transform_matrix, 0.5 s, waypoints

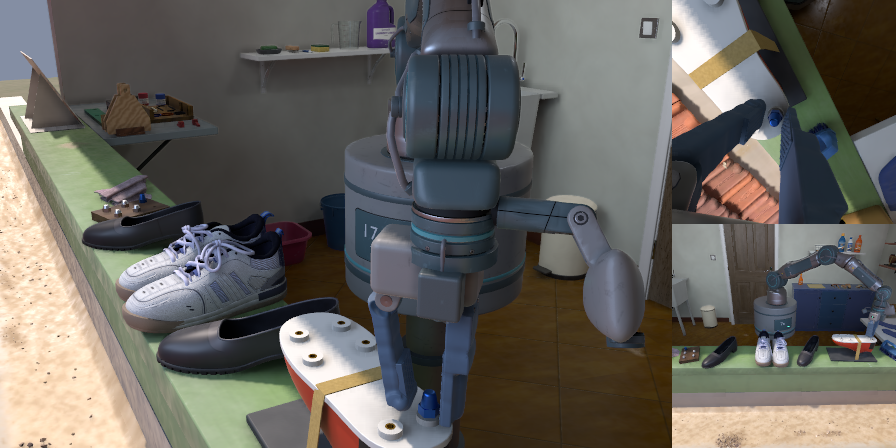R 629 370 144, -1 -1 -100, -31 95 -1, 24. Base. Camera 1060 598 470, -74 -59 -33, -62 79 -1
matrix: -0.950 -0.312 -0.005 0.629 -0.312 0.950 -0.011 0.370 0.008 -0.009 -1.000 0.144; gripper: 0.024
base: 0.000 0.000 0.000

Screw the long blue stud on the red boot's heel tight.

matrix: -0.050 -0.999 -0.005 0.622 -0.999 0.050 -0.004 0.360 0.005 0.005 -1.000 0.144
